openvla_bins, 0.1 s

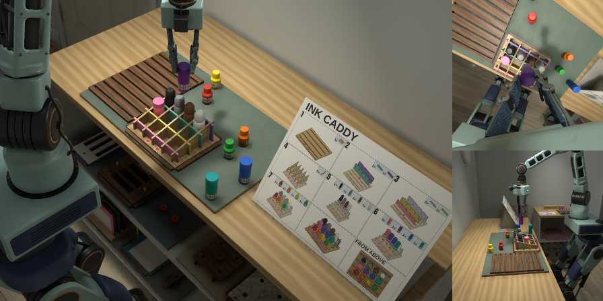R -107 -217 1405, -4 70 72, 100 5 1, 30. Base. Camera 1910, 5 -70 -71

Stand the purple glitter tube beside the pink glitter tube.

118 136 137 128 128 128 0 128 128 128
